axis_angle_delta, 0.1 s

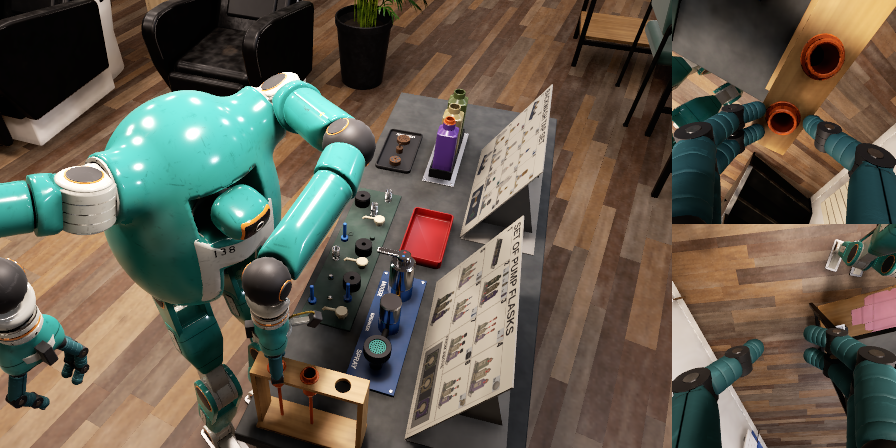R 269 -434 1092, 0 0 -100, -26 97 0, 36, tips 0 -27 145, 12 26 147, -12 26 147. L 417 -133 998, -5 2 -100, 83 -56 -5, 34, tips 0 26 145, 12 -25 147, -12 -26 146. Base. Camera 895 -448 1866, -52 51 -69, 69 72 0

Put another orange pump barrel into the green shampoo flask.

right position: 0.0 0.0 0.0; gripper: 3.6; thumb: 0.0 0.0 0.0; index: 0.0 0.0 0.0; middle: 0.0 0.0 0.0
left position: 0.0 0.1 0.1; rotation: 0.83 0.51 -0.25 0.1; gripper: 2.7; thumb: 0.0 -0.2 0.0; index: 0.0 0.6 0.0; middle: 0.0 0.4 0.0
base: 0.0 0.0 0.0
